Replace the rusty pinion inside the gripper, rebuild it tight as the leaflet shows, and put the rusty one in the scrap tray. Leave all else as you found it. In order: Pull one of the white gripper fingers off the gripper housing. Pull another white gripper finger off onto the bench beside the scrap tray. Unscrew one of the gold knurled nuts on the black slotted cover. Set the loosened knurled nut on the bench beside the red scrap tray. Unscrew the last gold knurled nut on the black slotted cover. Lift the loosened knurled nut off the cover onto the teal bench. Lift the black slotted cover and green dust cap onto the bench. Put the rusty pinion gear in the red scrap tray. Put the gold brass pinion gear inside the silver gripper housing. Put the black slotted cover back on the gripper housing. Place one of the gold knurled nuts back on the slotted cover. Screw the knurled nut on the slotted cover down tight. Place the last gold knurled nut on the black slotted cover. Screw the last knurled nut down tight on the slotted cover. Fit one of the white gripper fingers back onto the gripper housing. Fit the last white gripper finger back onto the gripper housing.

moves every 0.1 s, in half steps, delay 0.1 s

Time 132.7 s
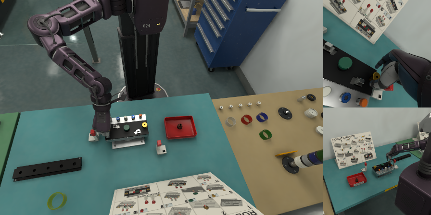C558 R464661319500600500506500400017t511518605i513559605m505536561r492534555l482533549e410594379

R442500522500476500500t502503500
R438500485500482500500t500501500
R464502457500492500500e504492494
R520498459t499499500i500495499
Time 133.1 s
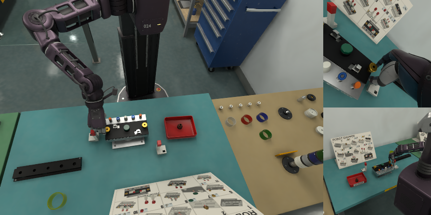C558 R455662317500600500518500402015t513520605i513560606m505537562r492534555l482533550e405593384

R564498485i500499500
R562498521
R534496550t509506500
R483498544t507508499
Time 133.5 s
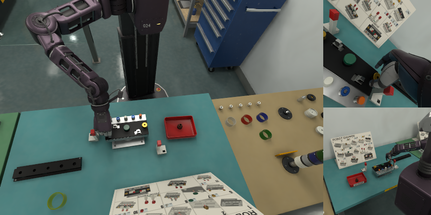C558 R464661319500600500519500402017t512518605i513559606m505537562r492534555l482533550e409593381

R441500518500500500500t502502500
R443500481t499500500
R466502455i499493499
R518500458
